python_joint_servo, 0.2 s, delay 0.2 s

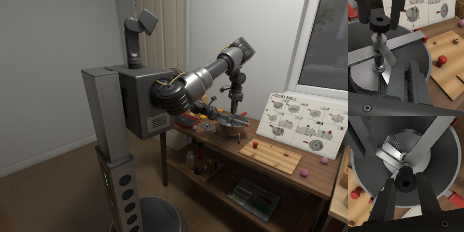R joints 115 7 -136 75 -54 34 -166, 628 -163 189, 0 0 -100, 57 82 0, 28. L joints 85 -2 -112 100 -16 -61 -60, 555 -169 155, 73 -54 -41, -59 -80 0, 6. Torso joints 711. Base. Camera -323 -751 623, 56 72 -41, 78 -63 -2
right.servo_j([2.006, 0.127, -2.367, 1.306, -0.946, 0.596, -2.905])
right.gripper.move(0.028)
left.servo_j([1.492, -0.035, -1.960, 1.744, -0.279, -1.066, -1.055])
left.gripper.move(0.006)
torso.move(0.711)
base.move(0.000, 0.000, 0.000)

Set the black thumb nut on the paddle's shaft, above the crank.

right.servo_j([1.993, 0.125, -2.370, 1.301, -0.940, 0.589, -2.905])
right.gripper.move(0.017)
left.servo_j([1.487, -0.031, -1.947, 1.743, -0.297, -1.058, -1.048])
left.gripper.move(0.000)
